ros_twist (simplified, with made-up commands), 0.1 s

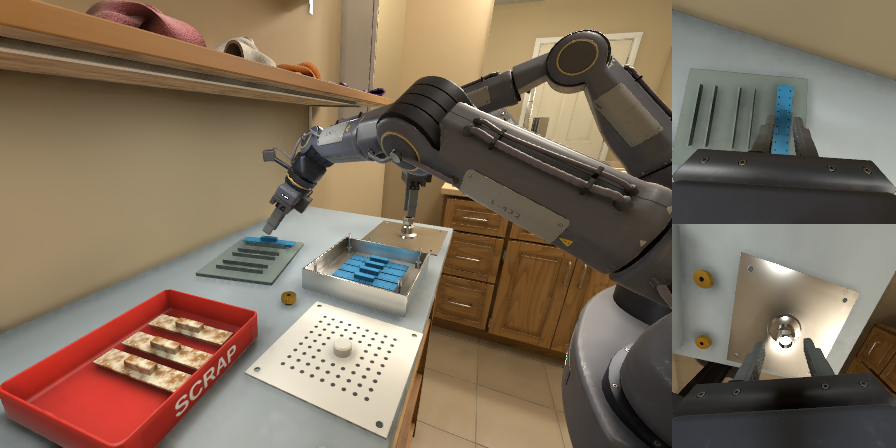R 583 -145 79, 0 0 -100, 62 -79 0, 52. L 767 174 57, 46 27 -85, 52 -86 1, 25. Base. Camera 185 593 301, 63 -71 -31, -74 -68 3

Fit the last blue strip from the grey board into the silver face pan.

right_twist: {linear: {x: 0.000, y: 0.000, z: 0.000}, angular: {x: 0.00, y: 0.00, z: 0.00}}
right_gripper: {position: 0.052}
left_twist: {linear: {x: 0.003, y: 0.006, z: -0.054}, angular: {x: 0.00, y: 0.00, z: 0.00}}
left_gripper: {position: 0.025}
cmd_vel: {linear: {x: 0.000, y: 0.000}, angular: {z: 0.00}}
